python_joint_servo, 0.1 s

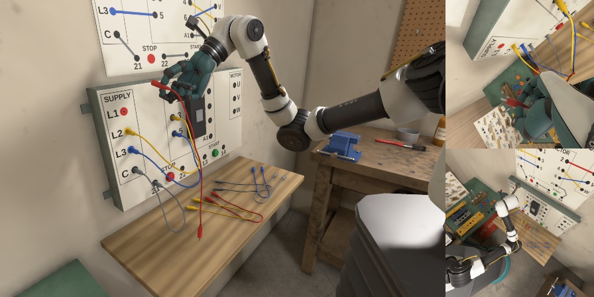R joints 42 39 118 69 -99 142, 539 -246 457, 51 85 -13, 33 -34 -88, 1, tips 18 35 106, 19 56 108, 7 45 63, -10 42 56, -22 42 51. Torso joints 448. Base. Camera 349 273 549, 10 -91 -41, -99 -10 -2
arm.servo_j([0.727, 0.675, 2.059, 1.197, -1.727, 2.478])
arm.gripper.move(0.001)
arm.move_thumb(0.018, 0.035, 0.106)
arm.move_index(0.019, 0.056, 0.108)
arm.move_middle(0.007, 0.045, 0.063)
arm.move_ring(-0.010, 0.042, 0.056)
arm.move_little(-0.022, 0.042, 0.051)
torso.move(0.448)
base.move(0.000, 0.000, 0.000)

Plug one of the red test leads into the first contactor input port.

arm.servo_j([0.764, 0.567, 1.980, 1.043, -1.745, 2.468])
arm.gripper.move(0.000)
arm.move_thumb(0.019, 0.049, 0.098)
arm.move_index(0.022, 0.041, 0.098)
arm.move_middle(0.007, 0.044, 0.063)
arm.move_ring(-0.011, 0.042, 0.056)
arm.move_little(-0.021, 0.042, 0.051)
